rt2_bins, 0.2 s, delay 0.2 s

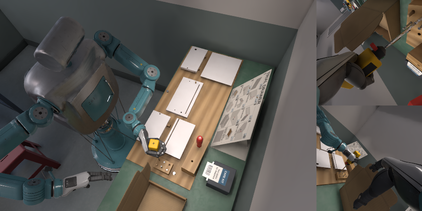R 416 -356 308, 32 28 -91, 68 59 42, 96, tips 15 -12 123, 21 106 124, 4 106 125. L 587 -101 232, 96 26 -6, -26 97 -3, 0, tips 17 -45 114, 21 -52 114, 6 -36 95. Base. Camera 800 -371 1172, -32 42 -85, 89 45 -11

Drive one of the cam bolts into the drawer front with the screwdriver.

0 128 128 128 128 128 128 0 128 128 128 128 128 128 128 128 128 129 127 127 128 128 128 255 128 128 128 128 128 128 128 128 128 128 128 128
